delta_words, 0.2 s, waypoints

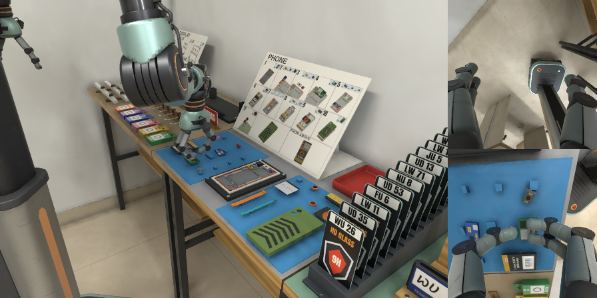R -83 469 863, 0 100 0, -83 0 -55, 13, tips 0 -16 130, 12 14 131, -12 14 131. L -687 256 1104, 0 100 0, 99 0 -12, 126, tips 0 75 145, 12 -74 147, -12 -74 147. Base. Camera 1283, 0 46 89, 100 0 0

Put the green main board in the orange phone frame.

R left 13 down 4 away 4 tipaway 0 open 1t500500500i500500500m500500500 L right 0 B500500500
